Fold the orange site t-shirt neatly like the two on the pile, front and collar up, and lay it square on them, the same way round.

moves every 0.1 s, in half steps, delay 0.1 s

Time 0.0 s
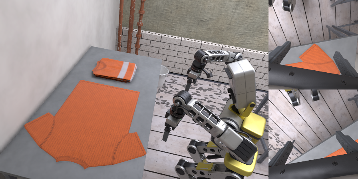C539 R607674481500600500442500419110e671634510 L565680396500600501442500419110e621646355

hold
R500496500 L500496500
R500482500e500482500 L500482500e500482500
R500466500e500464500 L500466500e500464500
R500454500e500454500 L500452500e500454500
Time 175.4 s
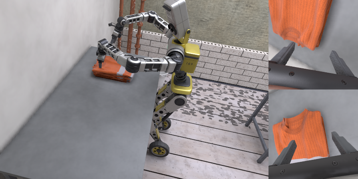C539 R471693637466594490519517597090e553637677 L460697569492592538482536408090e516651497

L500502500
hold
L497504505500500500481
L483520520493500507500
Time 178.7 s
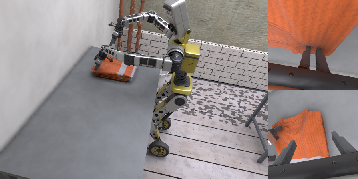C539 R471693637466594490519517597090e553637677 L443727587463593507480500402014e512663531

L503464495506500499500e495470481
L506464494506500499519e497476477
L520458482510500492500e496482453
L534450467515502483527e498480431
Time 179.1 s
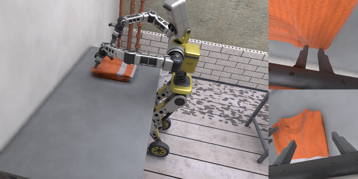C539 R471693637467594490519517597090e553637677 L444719586464593511480504402033e511658527

L540446459517504480500e502480424
L541448460518504478519e506482429
L543446461518504478500e512480430
L543446461518504478519e514486436
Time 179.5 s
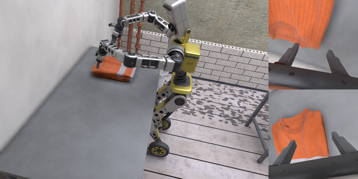C539 R471693637467594490519517597090e553637677 L453708578478595524480519404071e512653512

L541446460517502480500
L539448463517502480500
L526468476
L510488492503502495500
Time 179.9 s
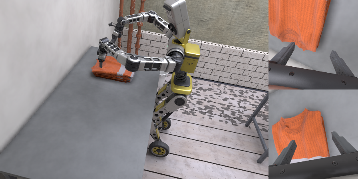C539 R471693637466594490519517597090e553637677 L461697569491593536482534408090e515651499

hold
L500502500
R503498499 L501500498498502499500
R515490502498500499500 L512490496496514500500
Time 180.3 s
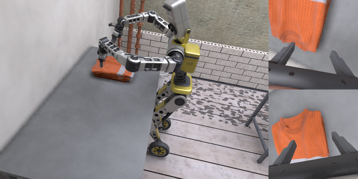C539 R471693637467594490519517597090e553637677 L462697569493593536481534408090e515651497

R527482505498500496504 L524476496493526503504
R535476508498498496500 L531470496491532506500
R535476508498498496503 L531470496490534505500
R534478509498500496500 L531472496489534503500
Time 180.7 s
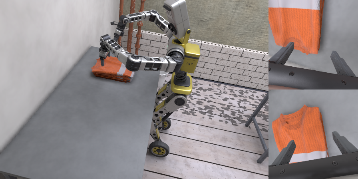C539 R476690638468594488519518596094e556636680 L466693568496594533466529411094e516649497

R534478507497500493500 L531472496491532504504
R535478505 L531472496491532504500
R534476507498498496504 L529470494491532504500e503476502
R535476508496498495500 L531470496491534504500
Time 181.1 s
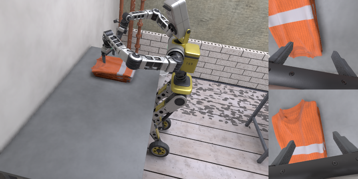C539 R485684640471595487519519596100e561634684 L473686567501597525442521421098e516645497

R535478508 L530470493490534505504
R534478507498500496500 L529472492488532504500
R534476507497498493504 L528470493489532503500
R535476508497498493500 L528470496491534504500
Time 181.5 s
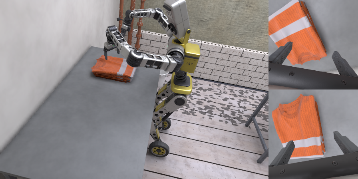C539 R491680641474595484519521596100e566633688 L479680566502598518426514434102e517641497

R535476508498498496500 L529470494491534504504
R535478508498500496500 L529472494491532504500
R534478507498500496504 L529470494491532504500
R534478507497500493500 L529470494490532505500e507476504
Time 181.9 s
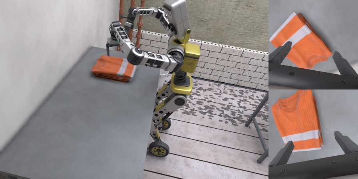C539 R499675642477596482519522596104e571632691 L485674564503599511412507454106e518638498

R535476508497498493500 L529470494488534504504e509474505
R535476508498498496500 L529470494489534503500e506478506
R532478505498498496500 L526472495491530504500e508476502
R520486503 L517484496494518501500e507482500
